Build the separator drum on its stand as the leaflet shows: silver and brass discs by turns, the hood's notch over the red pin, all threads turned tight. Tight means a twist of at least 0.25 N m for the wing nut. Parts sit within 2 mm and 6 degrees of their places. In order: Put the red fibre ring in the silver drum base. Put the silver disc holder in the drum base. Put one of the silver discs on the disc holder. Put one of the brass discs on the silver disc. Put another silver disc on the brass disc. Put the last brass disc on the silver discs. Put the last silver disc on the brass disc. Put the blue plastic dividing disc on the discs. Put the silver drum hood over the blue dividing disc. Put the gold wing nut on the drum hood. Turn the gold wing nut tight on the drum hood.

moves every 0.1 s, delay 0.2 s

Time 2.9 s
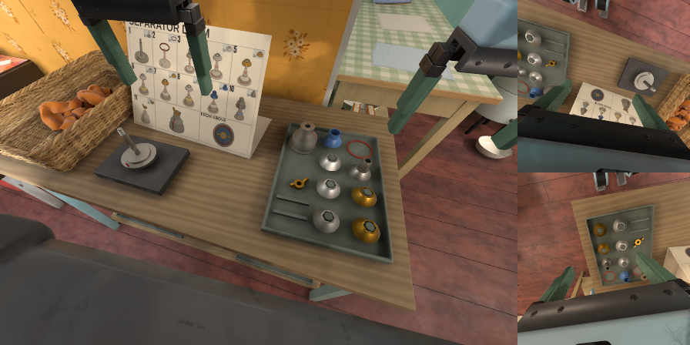C554 R559543296500600501403500523110e620505251 L470539319500600499403500524110e398503299

hold
B500499500
B500496501
B500491503
B499486505
B499482506
B499478507
B499475508
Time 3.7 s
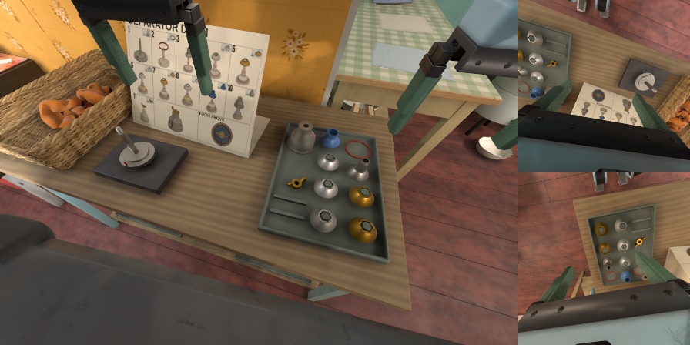C554 R559543296500600500403500523110e621505251 L470539319500600499403500524110e399503298

B499472510
B500469511
B499466511
B499464511
B499463512
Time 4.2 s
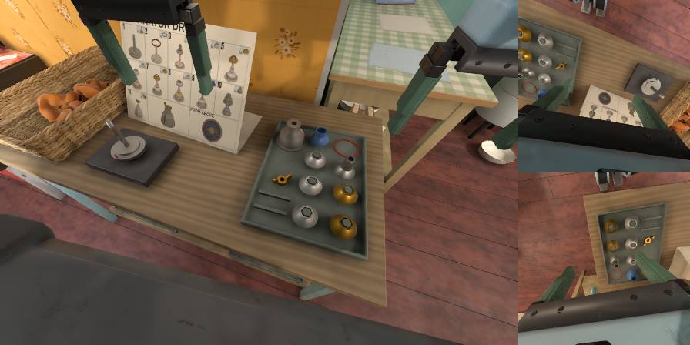C554 R559543296500600500403500523110e622505251 L470539319500600500403500524110e400503298

B499462513
B499462513
B499462513
B499463513
B499464512
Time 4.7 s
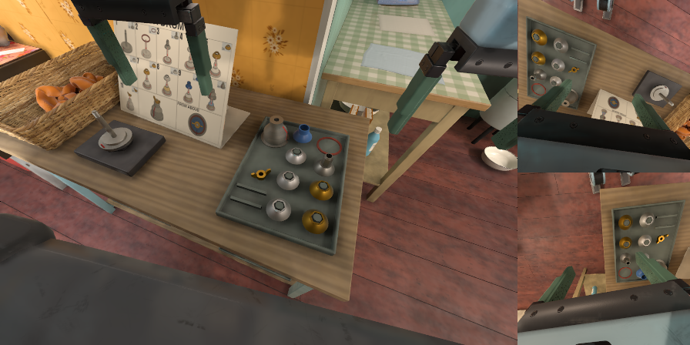C554 R559543296500600500403500523110e622505251 L470539319500600499403500524110e400503298

B499466511
B499469510
B499471510
B499474509
B499478507
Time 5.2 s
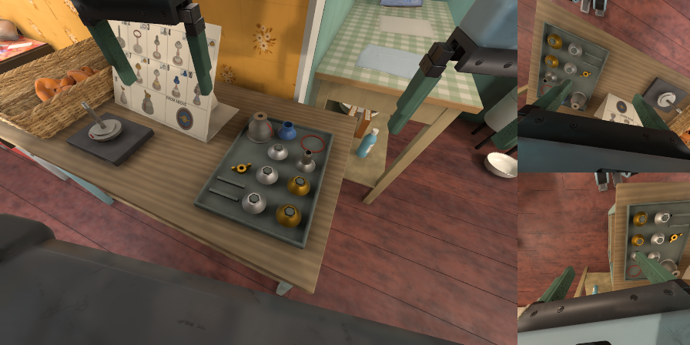C554 R559543296500600500403500523110e621505251 L470539319500600500403500524110e399503298

B500482506
B500485505
B500490504
B499494502
hold
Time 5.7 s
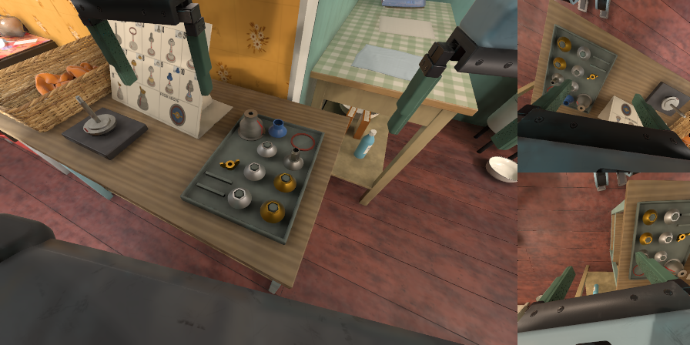C554 R559543296500600500403500523110e620505251 L470539319500600499403500524110e398503299

hold
hold
hold
hold
hold
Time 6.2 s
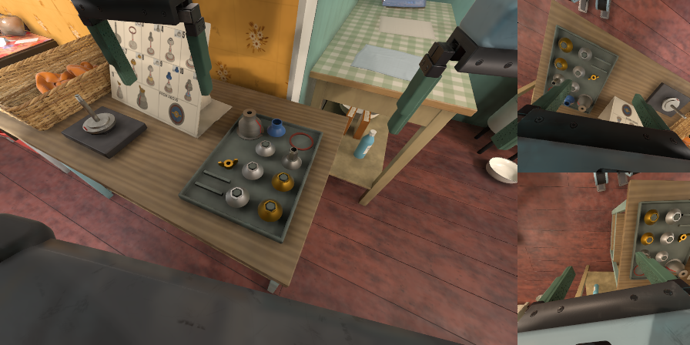C554 R559543296500600500403500523110e620505251 L470539319500600499403500524110e398503299

L512503508503506500500
L525507518505511499500
L535510524506515498500
L539510526507517497500
L540510526508518496500e528503513
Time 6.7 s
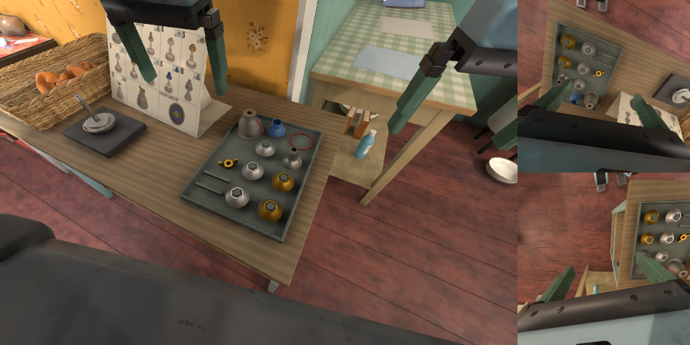C554 R559543296500600500403500523110e620505251 L479541325502600505407500537110e406504303

L541510527508518496500e528504512
L541511527508518495500e528507512
L542513527508518494497e526509511
L541517526507518494500e525513511
L541521526506518494495
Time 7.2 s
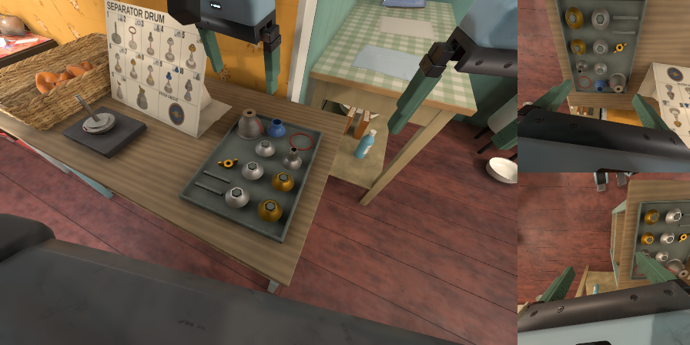C554 R559543296500600500403500523110e620505251 L501547339514598516424500565107e421507309

L540528525506517494500
L539535524506517494493
L535542522505515494500
L531545520504513494493
L527547517503512495500e518530506
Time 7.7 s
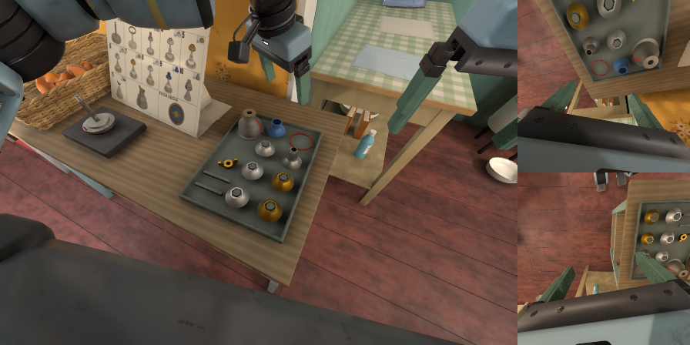C554 R559543296500600500403500523110e620505251 L522563351529594518448500585095e434520315

L524547515503511495497e516527504
L519545511502508496500
L512540507501505497500
L506533504501503498500
L502525502
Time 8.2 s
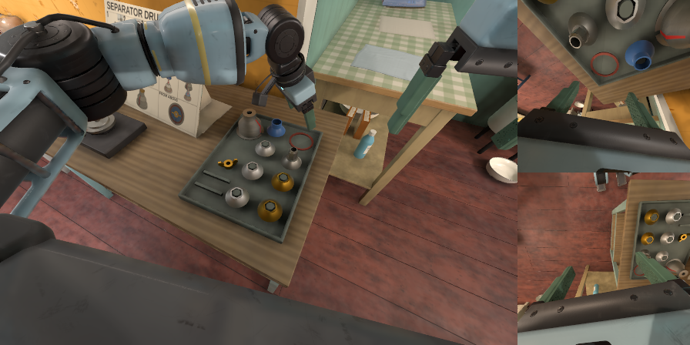C554 R559543296500600500403500523110e620505251 L533587358539591515463500593085e442535317

L501514500
L500505500
hold
hold
hold
L505508500500503500496
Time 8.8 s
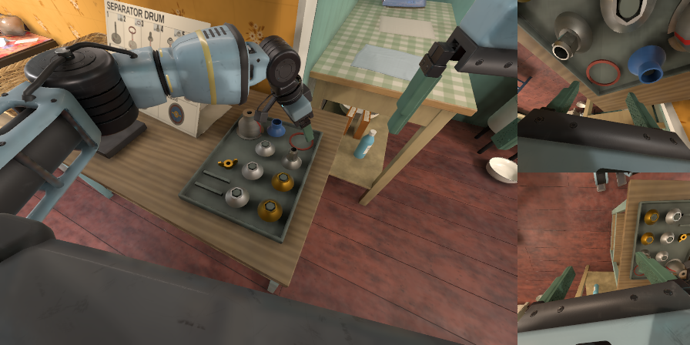C554 R559543296500600500403500523110e620505251 L534594359540590515464500593085e443539317

L509516500500506500494
L510521499500507500500
L507520501500505500500
L504519500
L501515500e502505499
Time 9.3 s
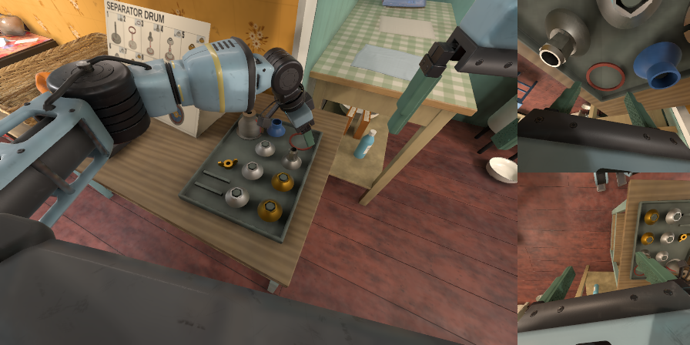C554 R559543296500600500403500523110e620505251 L537602359541590512472500596079e447545317

L500509500
L500503500
hold
L500500500500500500488
hold
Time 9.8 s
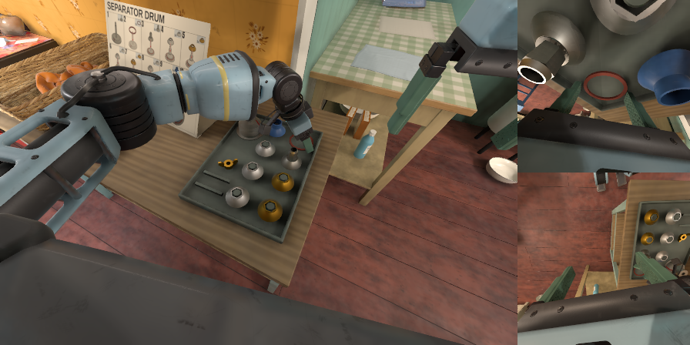C554 R559543296500600500403500523110e620505251 L538606359541590511473500596079e448546317

hold
hold
L500500500500500500495
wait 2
L500484500
L499467500
L492455500500499500500
L481454500500497501500e481473502
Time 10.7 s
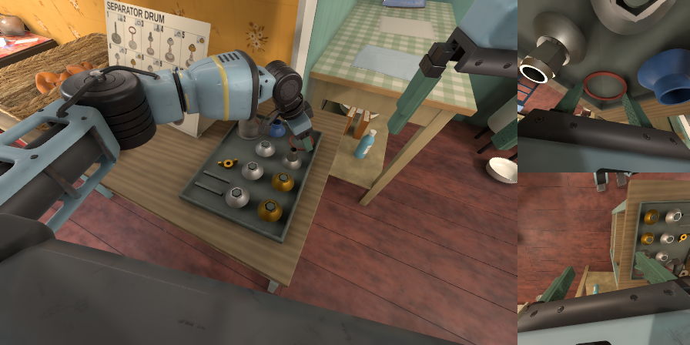C554 R559543296500600500403500523110e620505251 L538601359541590512473500596070e447543317

L466462500500494500500e465475501
L454474499500493500500e455482499
L447484498499492500500e448489495
L444487499499491500500e448493492
L444491499499491500500e450494489
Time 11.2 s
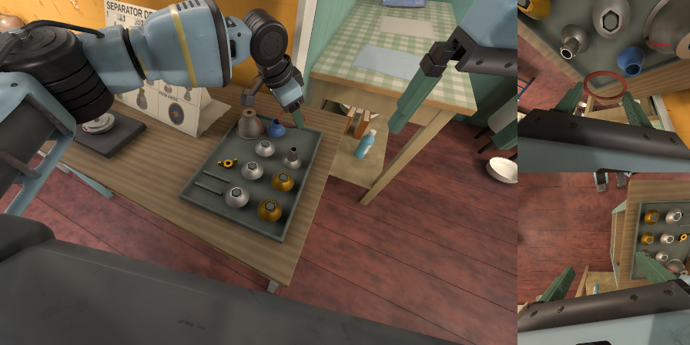C554 R559543296500600501403500523110e620505251 L521582358540590516464499593070e427532317

L444490499500491500500
L443490498500491500500
L443490499499491500500
L444490499499491501500e459497480
L444490499500491501500e460497476
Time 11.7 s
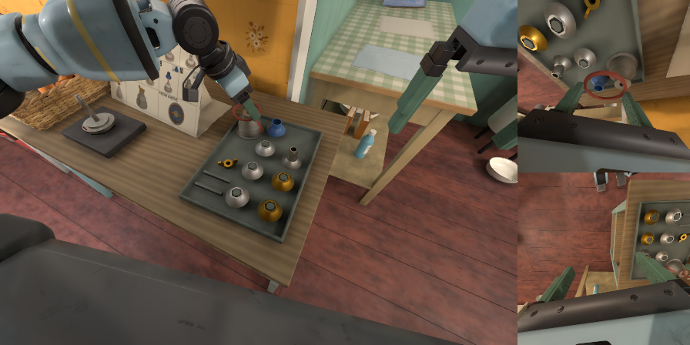C554 R559543296500600500403500523110e620505251 L491576358537590522449500586070e401530309

L444491500500491500500e462499474
L443492501499491500500e466500474
L442494503499490500500e468502473
L443495504500490500500e472504474
L443495506500491500500e476503475
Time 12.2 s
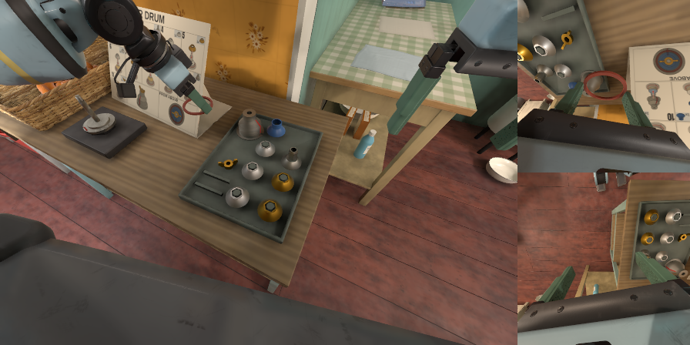C554 R559543296500600500403500523110e620505251 L461571358532591528435500576070e381530295

L443496508500491501500
L443498509500491501500
L443499510500490500500
L444500511500490500500
L444500511500491500500
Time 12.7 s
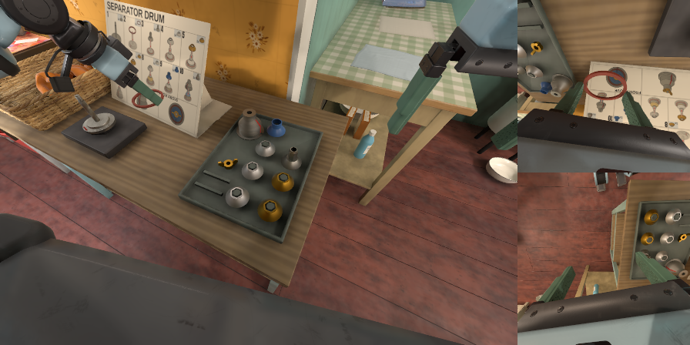C554 R559543296500600500403500523110e620505251 L430569363527591533423500564070e370533283

L443500511500491501500
L443501511500490501500e494500489
L444501512500490500500e497499492
L447503511500491500500e498500495
L460520508500493501500e497505496
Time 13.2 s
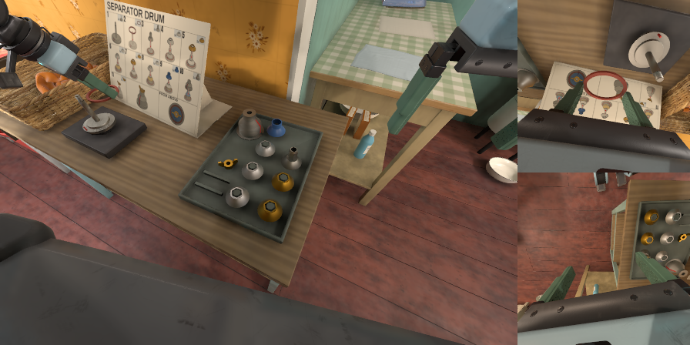C554 R559543297500600501403500523110e620505251 L400570369521591537413500549070e366534277

L476534505501496501500e497507496
L489541502
L496538500
L500530500
L501522500
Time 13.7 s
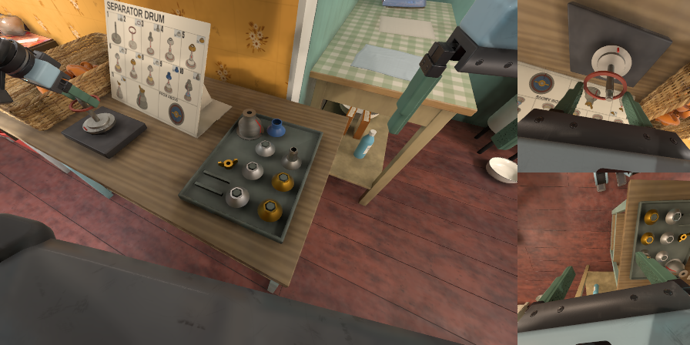C554 R559543296500600501403500523110e620505251 L385584372517591539409500541070e364537275

L501512500
hold
hold
L500500500
hold
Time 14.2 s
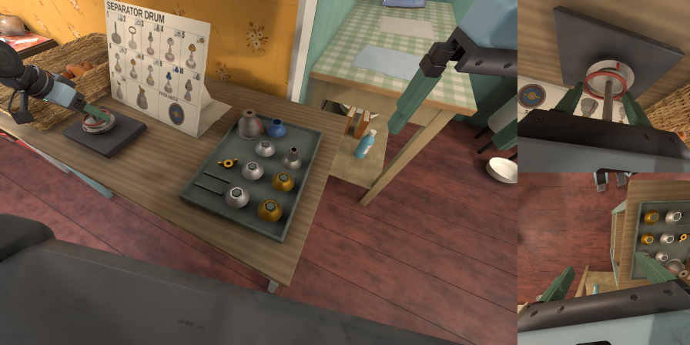C554 R559543296500600500403500523110e620505251 L385592372517590539409500541070e364539275

hold
hold
L497500501
L495500502
L495500502
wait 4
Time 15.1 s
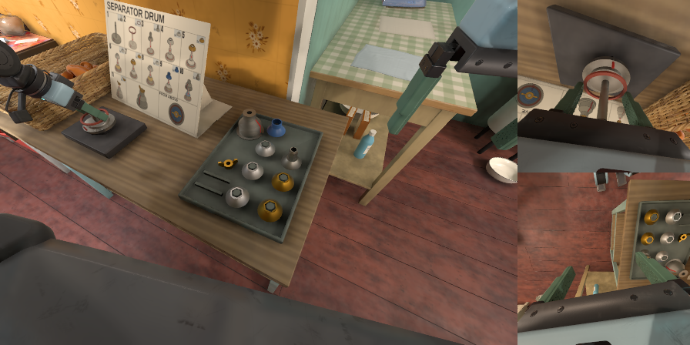C554 R559543296500600500403500523110e620505251 L383592373517590539409500541070e365539276

L500501501
L499503501
L499505501
L499506500
L500506500
L500506500
L500506500
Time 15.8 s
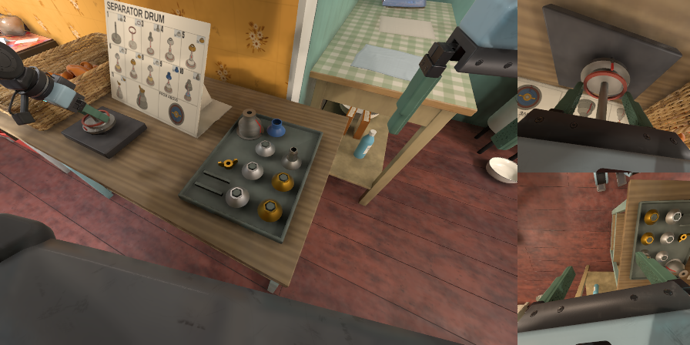C554 R559543296500600500403500523110e620505251 L383594373517590539409500541070e365539276

L500506500
L500504500
hold
L500502500
hold
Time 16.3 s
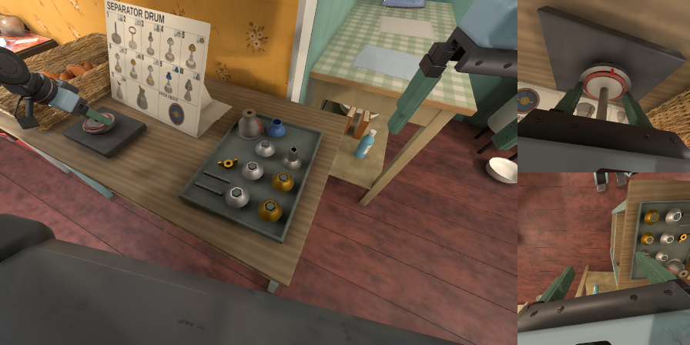C554 R559543297500600501403500523110e620505251 L383596374518590539409500541070e365540276

hold
L500500500
hold
hold
hold
L500500500500500500514
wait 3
L500495500
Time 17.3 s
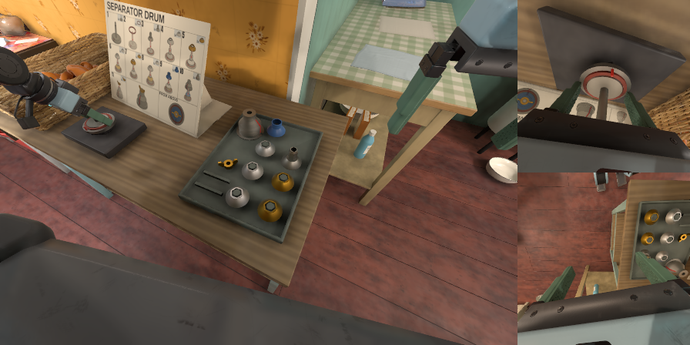C554 R559543296500600500403500523110e620505251 L383596373518590539409500541084e365540276

L500481500
L500465500
L500453500
L505449500500499500497
L516454497
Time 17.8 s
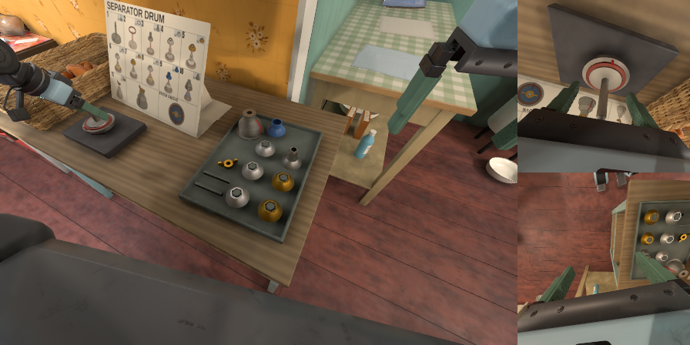C554 R559543296500600500403500523110e620505251 L383586373517590539409500541084e365537276

L529468494499498500497
L543486491500496500500
Re500500500 L551501489500495500496e501496502
L555506488500495500500
L556504488500496500496
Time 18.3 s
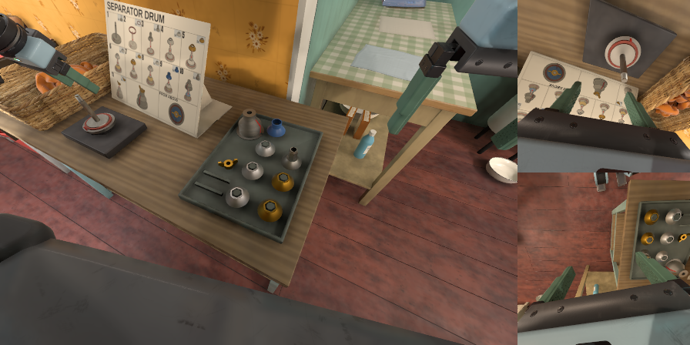C554 R559543296500600500403500523110e620505251 L397569370515590540407500537074e366534277

L554505488500496499500
L554505488500495499497
L554505488499495500500e515496520
L555505488500496500496e518492522
L555505488500496499500
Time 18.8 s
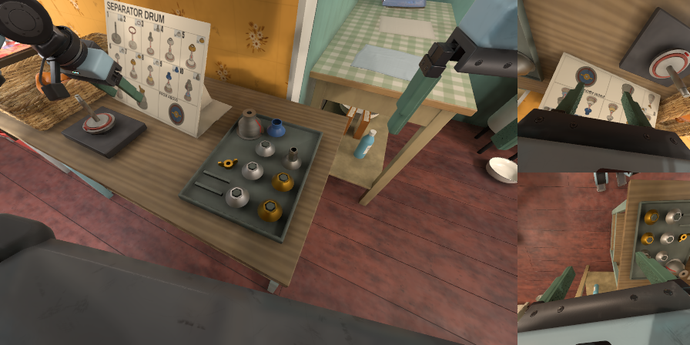C554 R559543297500600500403500523110e620505251 L423572364512590541404500529067e369534282

L553505488500495499496
L554505488500495500500
L555505488500495500496
L554505488500496500500e537493528
L554505487500496500497e539493527
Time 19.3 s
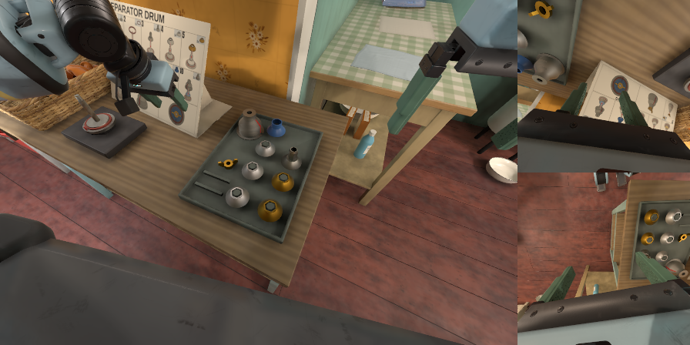C554 R559543296500600500403500523110e620505251 L455575356508590542402499520055e385530299

L554504487500495500500e544494526
L554505487499495499496e547497524
L555505488500495499500e550498522
L554505488500495500496e551497518
L554504488500496500500e554497515
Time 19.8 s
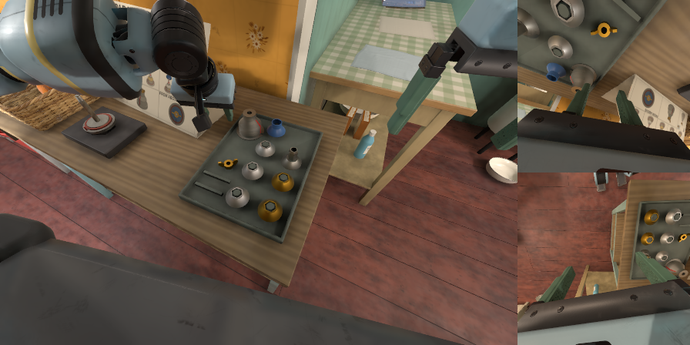C554 R559543296500600500403500523110e620504251 L484577349504591542401500511048e409528312

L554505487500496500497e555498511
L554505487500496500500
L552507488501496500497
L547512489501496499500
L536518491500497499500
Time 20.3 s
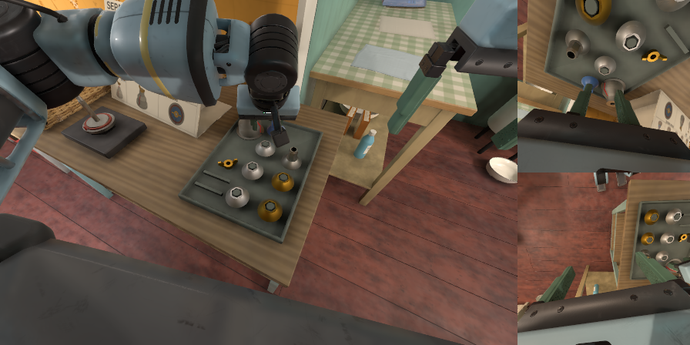C554 R559543296500600500403500523110e620505251 L513580342500591542400499502038e439528317

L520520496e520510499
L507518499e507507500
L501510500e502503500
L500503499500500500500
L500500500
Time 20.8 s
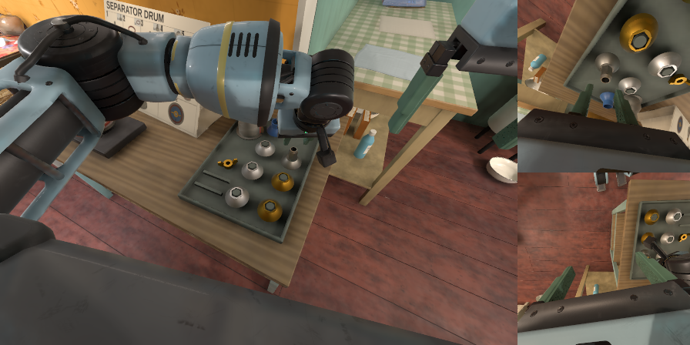C554 R559542296500600500403500523110e620504251 L526588339499591542400500498038e450531316

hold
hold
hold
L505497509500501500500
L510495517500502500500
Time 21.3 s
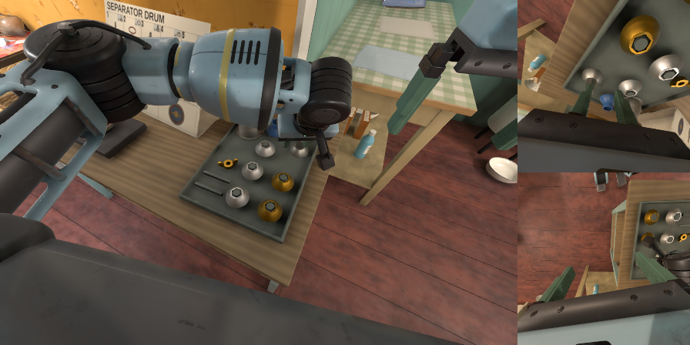C554 R559543296500600500403500523110e620505251 L526589339499591542400500498038e450532316

L510499516
L506505510500501500500
L503505505
hold
hold
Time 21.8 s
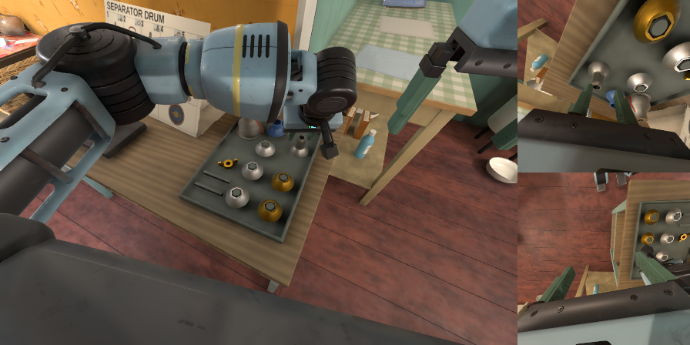C554 R559543296500600500403500523110e620505251 L530590345500591542400500500038e454533316

L500500501
L500500501
hold
hold
L504504507
L508508514501501500500
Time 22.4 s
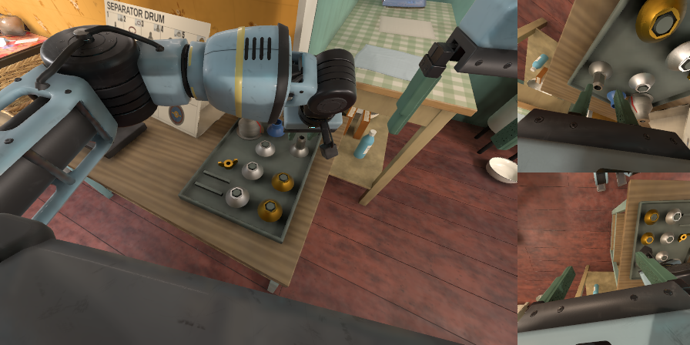C554 R559543296500600500403500523110e620505251 L530590346500591542400500501038e454534316

L507514513
L505518507
L502518502
L500516501e502506500
L499510500
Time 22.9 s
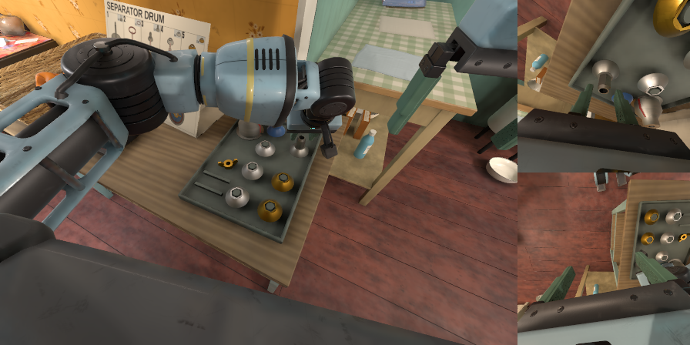C554 R559543296500600500403500523110e620505251 L533596350500590543400500501038e458538315

hold
hold
L500500500499500500475
hold
L500500500500500500500
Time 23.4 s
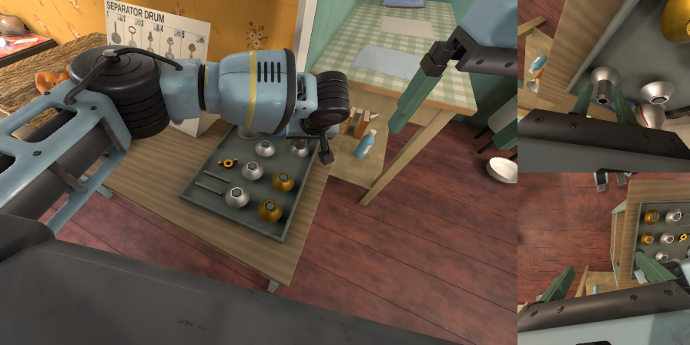C554 R559543296500600500403500523110e620505251 L533599350500591542400500501034e458539315

hold
hold
hold
L500485500
L499469500
L494456501
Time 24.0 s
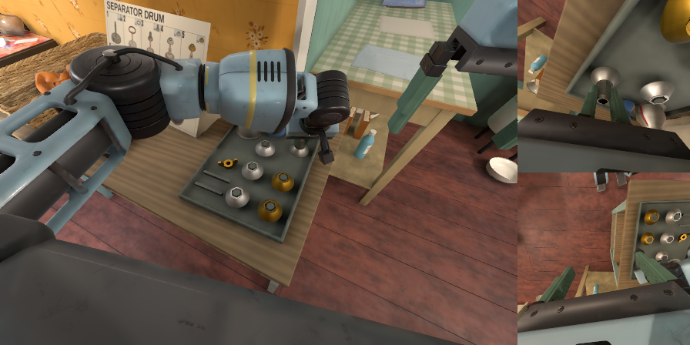C554 R559543296500600500403500523110e620505251 L533599350500591542400500501022e457538315

L486453502500501500500e484473501
Re500500500 L472458504500503500500e470475502
L460468505500504500500e458482504
L452478507499504500500e452490502
L450483507499504500500e450493499
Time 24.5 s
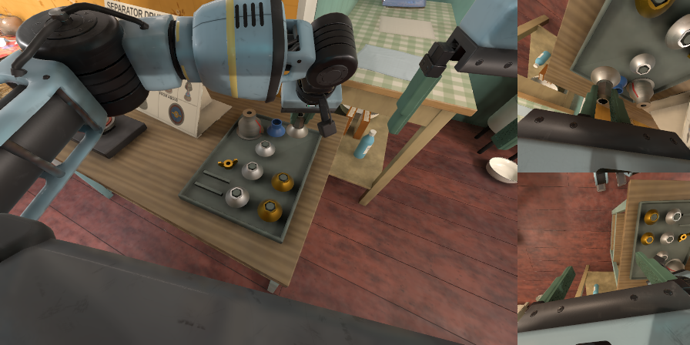C554 R559543296500600500403500523110e620505251 L524577352502590543400500504022e444526316

L449486507500504500500e450495496
L448485507500504500500e449494492
L449486507500505500500
L448487507500505501500
L447488508500504501500
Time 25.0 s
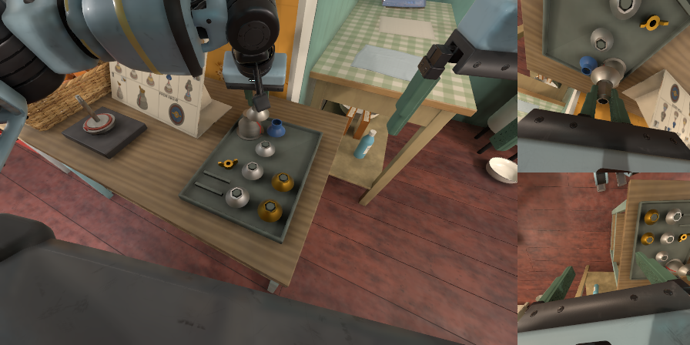C554 R559543296500600500403500523110e620505251 L497568356506590542401501512022e417524314

L448490507499504500500
L447492507499504500500e457502479
L447493507500505500500e460501477
L447494507500505500500e462505476
L446496507500504501500e466506476
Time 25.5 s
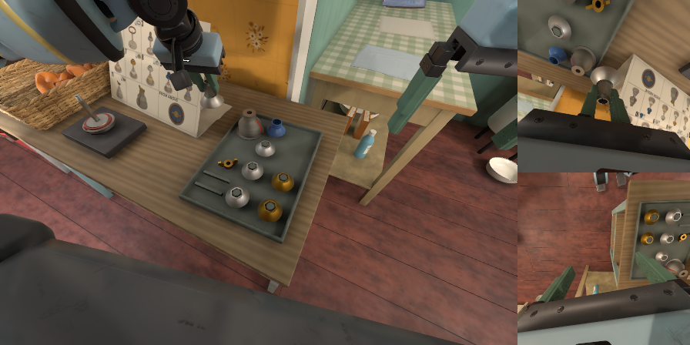C554 R559543296500600500403500523110e620505251 L469563360509591541402500521022e393525304

L447498508500504501500e468508475
L447499508500505500500e472506475
L447500507500505500500
L446499507500504500500
L446499507500504500500
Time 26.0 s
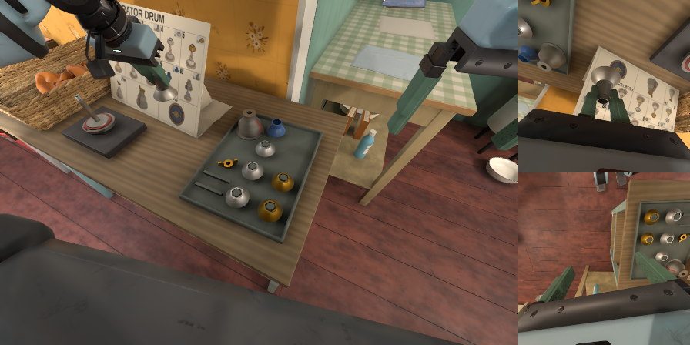C554 R559542296500600500403500523110e620504251 L440561364513591540405500530022e376528290

L446500507500504500500
L447500507500505501500
L447500507500505501500
L447500507500504500500e492500487
L446500507500504500500
